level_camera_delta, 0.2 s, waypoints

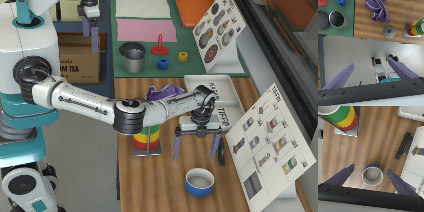R 199 1117 1185, 0 100 0, 99 0 17, 122. L -214 940 1635, 0 100 0, 35 0 -94, 128. Base. Camera 1222, 4 61 79, 100 -7 0

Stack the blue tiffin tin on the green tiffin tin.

R516520465500500499500 L500501500
